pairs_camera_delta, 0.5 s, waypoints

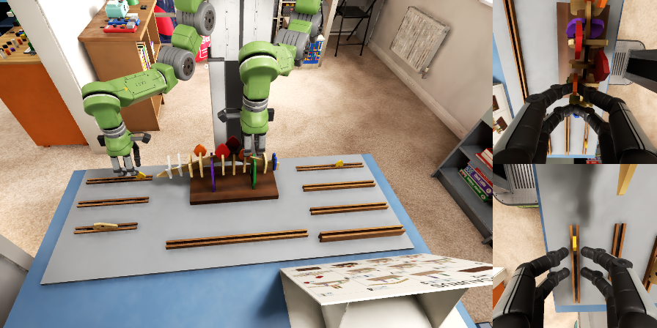R -369 12 823, -4 68 73, 11 73 -67, 18, tips 18 -17 146, 18 17 147, -18 16 146, -18 -17 146. L 15 -41 727, -4 67 74, -12 -74 66, 0, tips 18 7 146, 18 -8 146, -18 -6 145, -18 4 145. Base. Camera 698, 4 -68 -74

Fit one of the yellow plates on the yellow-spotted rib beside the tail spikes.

R: position x=+0 y=+15 z=+16 grip=-9 thumb thumb_x=+0 thumb_y=+4 thumb_z=+0 index index_x=+0 index_y=-5 index_z=+0 middle middle_x=+0 middle_y=-4 middle_z=+0 ring ring_x=+0 ring_y=+4 ring_z=+0 | L: position x=+0 y=-1 z=+2 rotation rx=-2.3 ry=+0.4 rz=-0.5 grip=+1 thumb thumb_x=+0 thumb_y=-3 thumb_z=-1 index index_x=+0 index_y=+5 index_z=-2 middle middle_x=+0 middle_y=+4 middle_z=-2 ring ring_x=+0 ring_y=-4 ring_z=-2 | base forward=+0 left=+0 turn_left=+0.0
